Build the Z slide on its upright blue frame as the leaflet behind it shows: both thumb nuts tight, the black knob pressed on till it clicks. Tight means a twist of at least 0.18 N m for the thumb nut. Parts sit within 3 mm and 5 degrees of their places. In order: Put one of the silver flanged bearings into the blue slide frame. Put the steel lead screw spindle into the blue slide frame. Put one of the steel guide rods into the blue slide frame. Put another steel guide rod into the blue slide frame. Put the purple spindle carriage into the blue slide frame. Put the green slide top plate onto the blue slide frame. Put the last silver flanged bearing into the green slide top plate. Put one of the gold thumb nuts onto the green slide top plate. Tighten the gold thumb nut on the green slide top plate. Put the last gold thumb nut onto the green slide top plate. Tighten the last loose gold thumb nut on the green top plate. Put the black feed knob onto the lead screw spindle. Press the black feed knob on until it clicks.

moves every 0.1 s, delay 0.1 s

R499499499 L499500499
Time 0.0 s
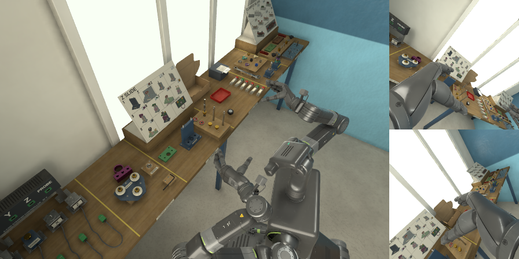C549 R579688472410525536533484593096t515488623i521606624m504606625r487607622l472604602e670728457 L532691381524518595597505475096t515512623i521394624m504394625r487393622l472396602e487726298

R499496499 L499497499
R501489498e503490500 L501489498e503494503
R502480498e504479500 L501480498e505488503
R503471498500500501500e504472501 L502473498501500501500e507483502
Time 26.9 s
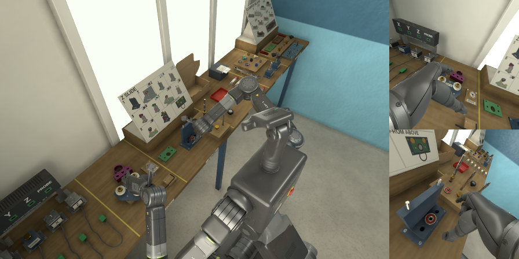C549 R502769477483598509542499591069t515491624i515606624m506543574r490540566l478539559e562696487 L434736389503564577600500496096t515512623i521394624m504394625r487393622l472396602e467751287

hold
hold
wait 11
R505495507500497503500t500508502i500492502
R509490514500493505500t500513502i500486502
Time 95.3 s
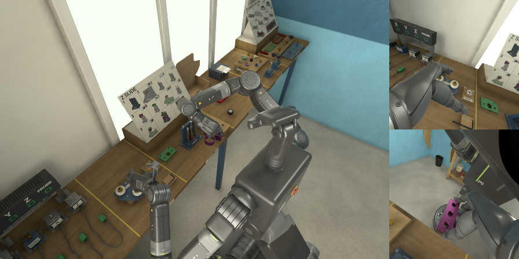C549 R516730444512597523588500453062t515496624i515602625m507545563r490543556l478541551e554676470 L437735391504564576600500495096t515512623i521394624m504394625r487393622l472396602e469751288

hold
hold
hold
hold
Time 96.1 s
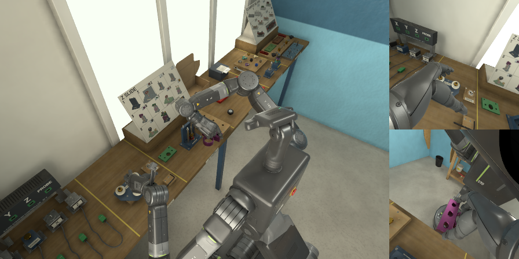C549 R514730443512597523588500453062t515496624i515602625m507545563r490543556l478541551e554676470 L436736390504564577600500495096t515512623i521394624m504394625r487393622l472396602e469751288

R500498504500496500500
R497499508500491500500e495496493
R493499512500485500500e495488486
R492498514500482500500e495483482
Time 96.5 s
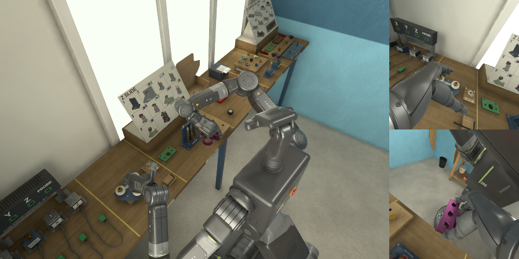C549 R513731445510597524592500461062t515496624i515602625m507545563r490543556l478541551e553675469 L436736390504564576600500495096t515512623i521394624m504394625r487393622l472396602e469751288

R491498516500481500500e495485483
R491498516500480500500e495489486
R491499517500480500500e497493490
R491499517500480500500e498496494
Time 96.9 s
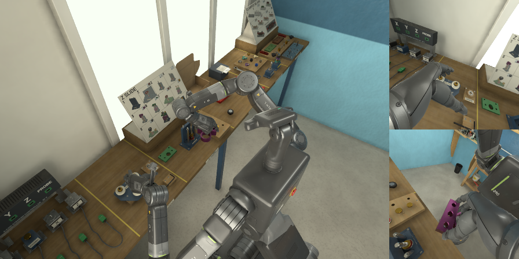C549 R508731451504597525599499487062t515496624i515602625m507545563r490543556l478541551e551670463 L436736390504564577600500495096t515512623i521394624m504394625r487393622l472396602e469751288

R491499517500480501500e499497496
R491499517501480501500e500494495
R491499517501480500500e501492493
R491498517500480500500e502493495
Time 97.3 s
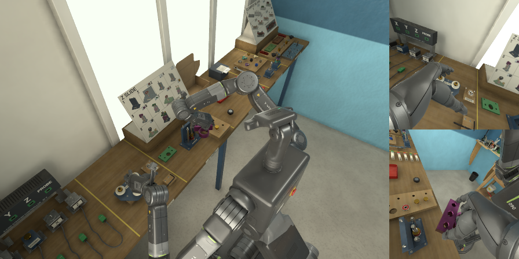C549 R504731458497597526599500514062t515496624i515602625m507545563r490543556l478541551e551668461 L436736390504564576600500495096t515512623i521394624m504394625r487393622l472396602e469751288

R491499516500480500500
R491499517500480501500
R491498517500480501500
R491498517500480500500
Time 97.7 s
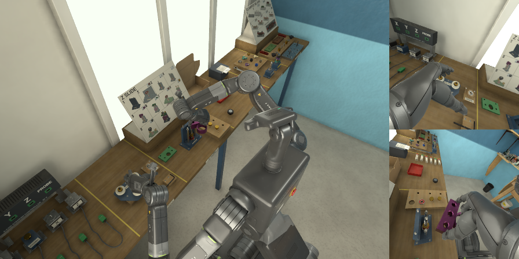C549 R499731465490597523591500541062t515496624i515602625m507545563r490543556l478541551e552667461 L436736390504564577600500495096t515512623i521394624m504394625r487393622l472396602e469751288

R491499517501480500500
R491499516500480500500
R492499515500481500500
R493499514500481501500
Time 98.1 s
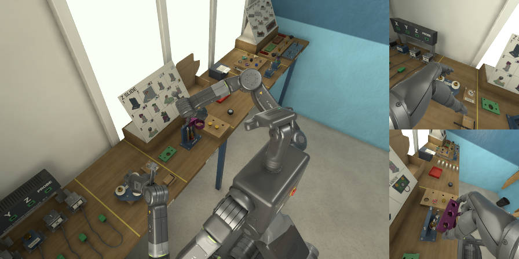C549 R494731472483597519574500567062t515496624i515602625m507545563r490543556l478541551e556667465 L436736390504564577600500495096t515512623i521394624m504394625r487393622l472396602e469751288

R493501513500483501500
R493503512500487501500
R496508508500493500500
R499511504
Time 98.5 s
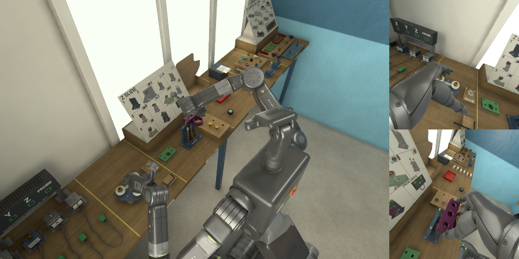C549 R491733476480597515561500579062t515496624i515602625m507545563r490543556l478541551e558668467 L436736390504564576600500495096t515512623i521394624m504394625r487393622l472396602e469751288

R501508501
hold
hold
hold
hold
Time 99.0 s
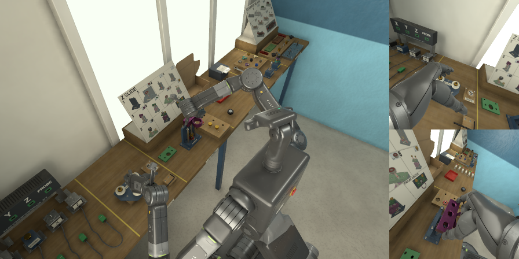C549 R490736477480597515560500580062t515496624i515602625m507545563r490543556l478541551e558669468 L436736390504564577600500495096t515512623i521394624m504394625r487393622l472396602e469751288

R501498500501500501500
R501498499502498503500
R501498498503497505500
R501500498
R502502499
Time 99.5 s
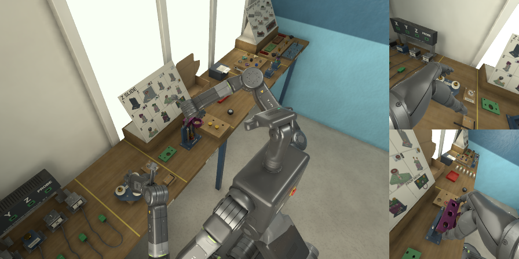C549 R490736476475595517558500581062t515496624i515602625m507545563r490543556l478541551e559669469 L436736390504564577600500495096t515512623i521394624m504394625r487393622l472396602e469751288

R501504500
R501504500
R501504500
R502504500
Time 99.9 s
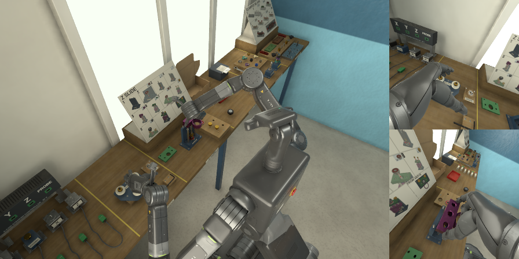C549 R490738476475595517558501581062t515496624i515602625m507545563r490543556l478541551e558669469 L436736390504564577600500495096t515512623i521394624m504394625r487393622l472396602e469751288

R502504500
R502504500
R502504500
R502505500
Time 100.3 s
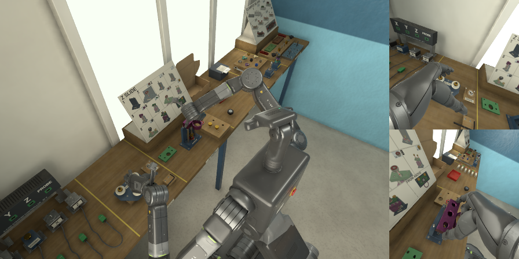C549 R490740476475595517558501581062t515496624i515602625m507545563r490543556l478541551e558671469 L436736390504564576600500495096t515512623i521394624m504394625r487393622l472396602e469751288

R502505500
R501504500
R501504500
R501504500
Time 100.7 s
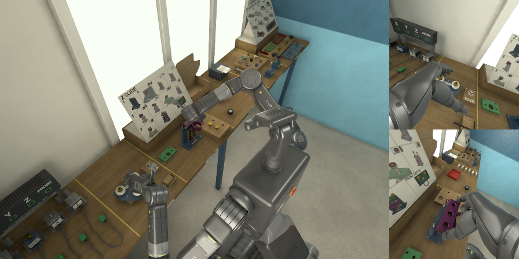C549 R490743476475595517558500581062t515496624i515602625m507545563r490543556l478541551e557672470 L436736390504564576600500495096t515512623i521394624m504394625r487393622l472396602e469751288

R502504500
R502504500
R502504500
R502504500
